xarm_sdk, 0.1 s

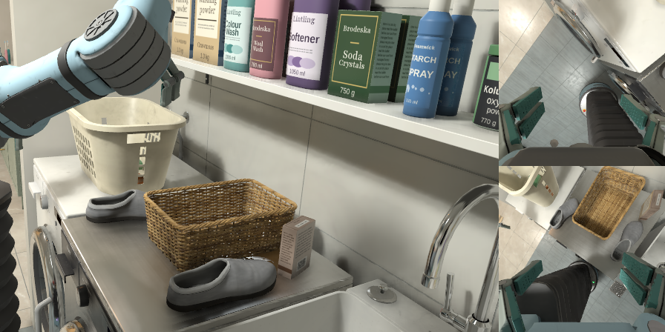R 265 -361 445, 40 17 -90, -18 -95 -26, 120. L 552 212 178, 0 0 -100, 0 -100 0, 120. Camera -548 -740 580, 94 18 -30, 21 -97 8
right.set_servo_cartesian([264.9, -361.0, 444.6, -164.1, -20.6, -16.6])
right.set_gripper_position(850)
left.set_servo_cartesian([551.9, 211.9, 178.1, 180.0, 0.0, 0.0])
left.set_gripper_position(850)

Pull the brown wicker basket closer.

pass
